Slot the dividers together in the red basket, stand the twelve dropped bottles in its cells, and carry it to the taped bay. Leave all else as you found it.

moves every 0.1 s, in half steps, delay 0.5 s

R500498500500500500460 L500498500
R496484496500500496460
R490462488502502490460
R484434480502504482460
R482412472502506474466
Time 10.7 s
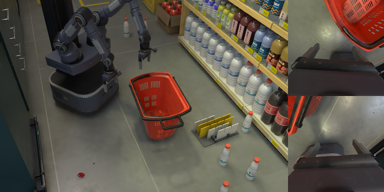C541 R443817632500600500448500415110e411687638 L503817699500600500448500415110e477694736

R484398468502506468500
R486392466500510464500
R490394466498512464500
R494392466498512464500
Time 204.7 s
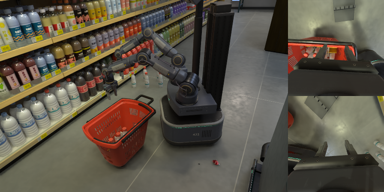C532 R435700670500600500466500594058e505605673 L424700584500600500565499576058e493613559

B498473453
B499479465
B499488479
B501495490
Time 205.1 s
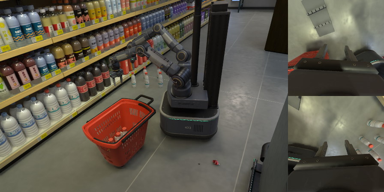C532 R460700718500600500488500599058e529605706 L430700636500600500580500560058e491613597

B507499490
B518500479
B531499465
B542497452
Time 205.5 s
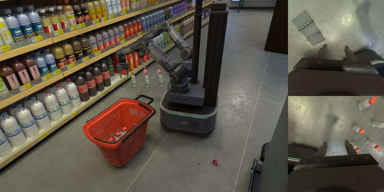C532 R481700745500600500502500600058e547605723 L440700668500600500588500548058e495613621

B551496441
B557495432
B561494426
B564493422
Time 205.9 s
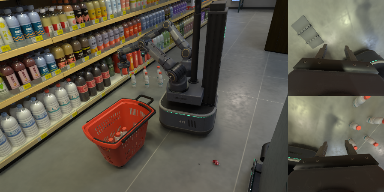C532 R485700751500600500506500600058e549605727 L440700676500600500590500545058e493613627

B566493422
B565494423
B561494427
B555495434
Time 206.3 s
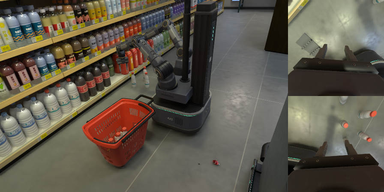C532 R490700775500600500522500598058e550605740 L433700709500600500596500529058e478613651

B546496444
B538497455
B526498469
B515499482
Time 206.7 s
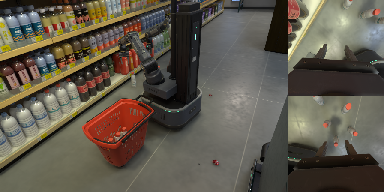C532 R504700806500600500543500590058e555605758 L434700753500600500600500508058e465613687

hold
hold
hold
hold
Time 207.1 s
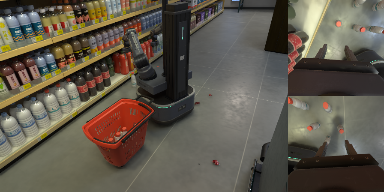C532 R519700826500600500558500582058e562605770 L442700786500600500600500491058e461613715

R504522501 L502522507
R510548503 L505548516
R516578502 L506576525
R518592503 L505590529
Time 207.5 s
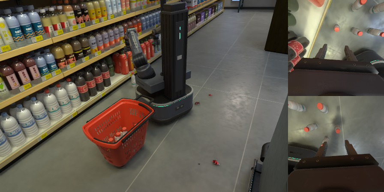C532 R523700829500600500560500580058e563605772 L444700791500600500599500488058e461613720

R514602501 L506602525
R510602503 L505602516
R504602501 L503602510
R503602500 L500604503
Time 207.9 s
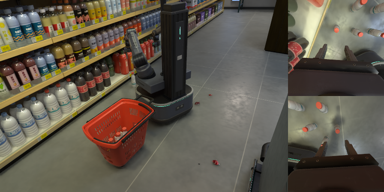C532 R524705829500600500560500580058e563607774 L444705793500600500599500488058e461616722

R500602500 L500604500
R500600500 L500602500
R498586499 L500588500
R501572498 L500574497502500501467
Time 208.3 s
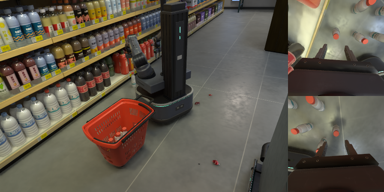C532 R526726830500600500560500580058e562618780 L445725798500600500599500488058e461633729

R500550500 L500550500
R500534500 L498536499
R500516500 L500518500500500500500
hold
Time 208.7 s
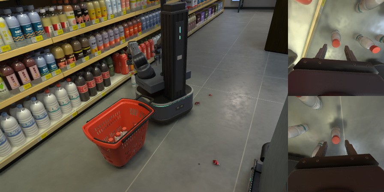C532 R527747830500600500560500580058e558632785 L445747799500600500599499488058e460650732

hold
R498498499500500500467
hold
hold
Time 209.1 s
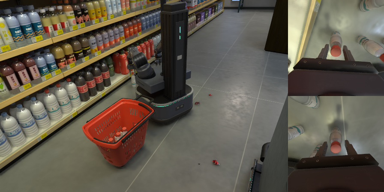C532 R527759830500600500560500580058e556642787 L445759799500600500599500488040e460662732

R500498500 L501504496500500500490
hold
hold
L501502498
R500494500 L501498498
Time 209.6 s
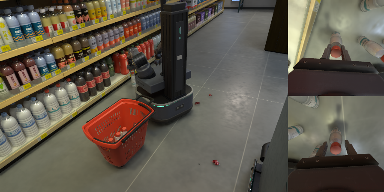C532 R527760830500600500560500580058e556642787 L445759799500600500599500488032e460663731

R501490498 L502494497
R500490500
L501494498
hold
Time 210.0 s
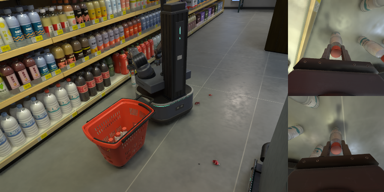C532 R527760830500600500560500580035e556643787 L445759799500600500599500488032e460663731

hold
R500498497500500500492
hold
hold
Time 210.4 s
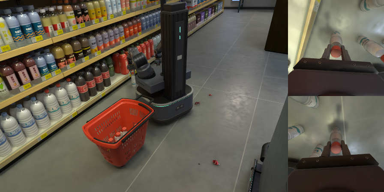C532 R527759830500600500560500580032e556641787 L446759799500600500599500488032e460662732

L501496498
hold
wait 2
L500496500
hold
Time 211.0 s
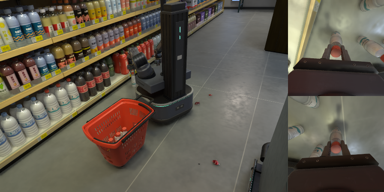C532 R527759830500600500560500580031e556641787 L446759799500600500599500488031e460662732

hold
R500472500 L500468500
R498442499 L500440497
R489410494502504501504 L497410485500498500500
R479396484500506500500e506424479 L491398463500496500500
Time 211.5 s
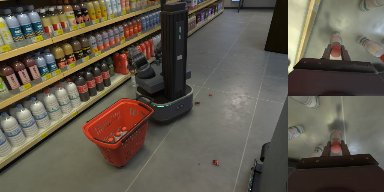C532 R527759830500600500560500580031e556641787 L446759799500600500599500488031e460662732

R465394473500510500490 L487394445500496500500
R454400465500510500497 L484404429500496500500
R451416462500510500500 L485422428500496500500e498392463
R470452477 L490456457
